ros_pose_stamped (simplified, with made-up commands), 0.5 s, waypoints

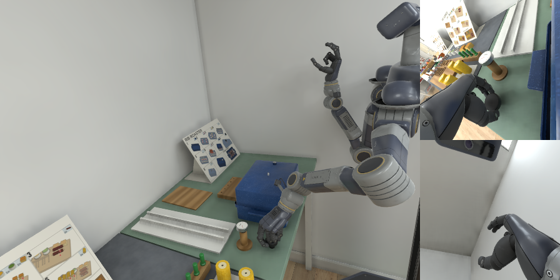R 337 -152 631, 66 14 74, -70 -26 67, 67, tips 15 6 124, 23 88 126, 6 88 125, -10 40 66, -22 39 60. L 426 411 33, 0 1 -100, -69 -72 0, 36, tips 15 -20 124, 24 -71 126, 7 -71 125, -10 -40 64, -21 -39 57. Base. Camera 186 1110 694, 50 -80 -33, -86 -49 -13
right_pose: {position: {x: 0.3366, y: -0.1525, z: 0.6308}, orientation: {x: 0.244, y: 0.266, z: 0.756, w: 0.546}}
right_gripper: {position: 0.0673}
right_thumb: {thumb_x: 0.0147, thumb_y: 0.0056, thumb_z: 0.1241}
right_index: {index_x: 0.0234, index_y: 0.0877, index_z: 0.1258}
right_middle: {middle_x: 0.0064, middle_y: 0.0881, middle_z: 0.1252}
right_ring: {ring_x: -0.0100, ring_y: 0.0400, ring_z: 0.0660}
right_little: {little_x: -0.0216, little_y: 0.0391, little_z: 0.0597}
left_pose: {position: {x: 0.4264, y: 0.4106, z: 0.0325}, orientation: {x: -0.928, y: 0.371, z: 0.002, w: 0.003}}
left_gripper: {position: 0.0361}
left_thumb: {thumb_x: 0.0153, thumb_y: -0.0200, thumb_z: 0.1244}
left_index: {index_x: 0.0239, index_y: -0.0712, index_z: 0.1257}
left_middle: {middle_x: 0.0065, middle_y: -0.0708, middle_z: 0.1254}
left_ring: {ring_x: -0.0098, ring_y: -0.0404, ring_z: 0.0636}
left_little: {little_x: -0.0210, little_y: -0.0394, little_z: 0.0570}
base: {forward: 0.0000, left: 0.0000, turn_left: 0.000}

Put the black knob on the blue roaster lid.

right_pose: {position: {x: 0.3365, y: -0.1526, z: 0.6309}, orientation: {x: 0.244, y: 0.266, z: 0.756, w: 0.546}}
right_gripper: {position: 0.0671}
right_thumb: {thumb_x: 0.0147, thumb_y: 0.0055, thumb_z: 0.1240}
right_index: {index_x: 0.0235, index_y: 0.0870, index_z: 0.1257}
right_ring: {ring_x: -0.0100, ring_y: 0.0405, ring_z: 0.0660}
right_little: {little_x: -0.0212, little_y: 0.0391, little_z: 0.0600}
left_pose: {position: {x: 0.4289, y: 0.4054, z: 0.0953}, orientation: {x: -0.926, y: 0.377, z: 0.002, w: 0.003}}
left_gripper: {position: 0.0209}
left_thumb: {thumb_x: 0.0162, thumb_y: -0.0407, thumb_z: 0.1194}
left_index: {index_x: 0.0228, index_y: -0.0592, index_z: 0.1227}
left_middle: {middle_x: 0.0055, middle_y: -0.0598, middle_z: 0.1214}
left_ring: {ring_x: -0.0098, ring_y: -0.0403, ring_z: 0.0592}
left_little: {little_x: -0.0208, little_y: -0.0400, little_z: 0.0532}
base: {forward: 0.0001, left: -0.0001, turn_left: 0.000}
